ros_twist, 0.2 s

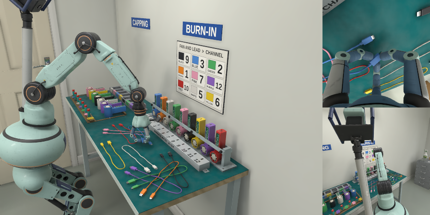R 387 -344 23, 0 -15 -99, -84 -54 8, 17, tips 0 -16 132, 15 9 131, -13 8 132. Base. Camera -102 -1433 683, 45 82 -37, 88 -48 -1

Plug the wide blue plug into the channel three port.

twist: {linear: {x: 0.001, y: -0.005, z: 0.050}, angular: {x: 0.00, y: 0.00, z: 0.00}}
gripper: {position: 0.001}
thumb: {thumb_x: 0.000, thumb_y: 0.000, thumb_z: 0.000}
index: {index_x: 0.000, index_y: 0.000, index_z: 0.000}
middle: {middle_x: 0.000, middle_y: 0.000, middle_z: 0.000}
cmd_vel: {linear: {x: 0.000, y: 0.000}, angular: {z: 0.00}}
